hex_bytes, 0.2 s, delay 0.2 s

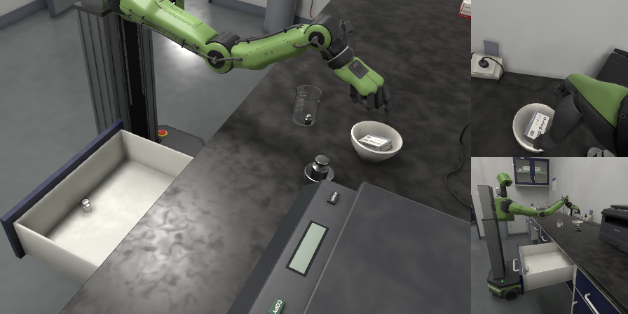R 379 626 909, 36 93 9, 63 -17 -76, 55, tips 15 -1 124, 15 94 125, 6 43 74, -10 40 66. Camera 981, 5 67 74, 100 -7 0

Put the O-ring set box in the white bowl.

7E178278E8008008006DC800800800800800800800800800800800800
